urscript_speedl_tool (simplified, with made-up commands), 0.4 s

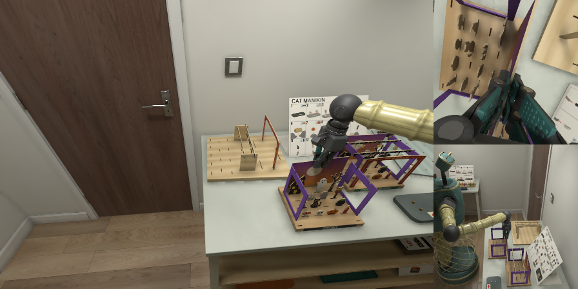R 395 507 537, -1 100 1, -8 -1 100, 3. Base. Camera 672, 0 61 79, 100 0 0

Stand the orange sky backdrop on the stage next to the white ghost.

speedl(in_tool([0.006, -0.001, 0.000, 0.00, 0.00, 0.00]), a=5)
rq_move(255)
set_base([0.000, 0.000, 0.000])
